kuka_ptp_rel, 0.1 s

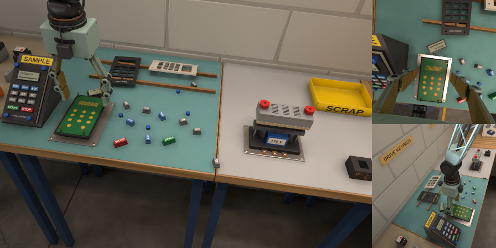R joints 8 32 124 0 24 -8, 636 -89 72, 0 0 -100, -1 -100 0, 115. Torso joints 146. Camera -35 -448 669, 71 5 -70, 13 -99 6

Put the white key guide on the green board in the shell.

PTP_REL {A1 0.79, A2 0.49, A3 -2.61, A4 -0.18, A5 2.25, A6 3.16}
